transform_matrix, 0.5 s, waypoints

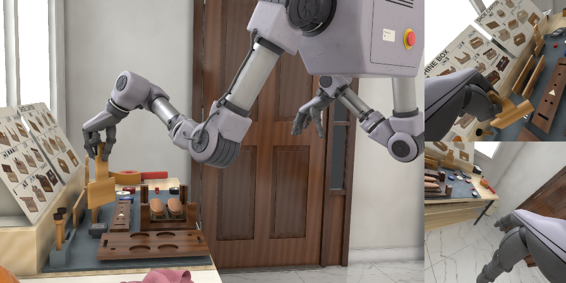R 380 -301 293, 0 0 -100, 100 0 0, 96, tips 15 -12 123, 26 105 124, 5 106 125, -16 106 122, -40 102 103. L 537 415 247, 0 0 -100, -85 -52 0, 2, tips 14 -37 124, 21 -53 126, 5 -54 125, -12 -42 56, -28 -39 52. Base. Camera -586 942 438, 76 -63 -12, -64 -77 2
right matrix: 0.000 1.000 -0.001 0.380 1.000 0.000 -0.001 -0.301 -0.001 -0.001 -1.000 0.293; gripper: 0.096; thumb: 0.015 -0.012 0.123; index: 0.026 0.105 0.124; middle: 0.005 0.106 0.125; ring: -0.016 0.106 0.122; little: -0.040 0.102 0.103
left matrix: 0.524 -0.851 -0.003 0.537 -0.851 -0.524 0.003 0.415 -0.004 0.001 -1.000 0.247; gripper: 0.002; thumb: 0.014 -0.037 0.124; index: 0.021 -0.053 0.126; middle: 0.005 -0.054 0.125; ring: -0.012 -0.042 0.056; little: -0.028 -0.039 0.052
base: 0.000 0.000 0.000

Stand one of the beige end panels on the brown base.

right matrix: 0.000 1.000 0.000 0.380 1.000 0.000 0.000 -0.301 0.000 0.000 -1.000 0.293
left matrix: -0.058 -0.998 -0.010 0.507 -0.998 0.058 -0.005 0.303 0.005 0.009 -1.000 0.275; gripper: 0.000; thumb: 0.020 -0.071 0.107; index: 0.019 -0.034 0.117; middle: 0.005 -0.039 0.116; little: -0.027 -0.039 0.052
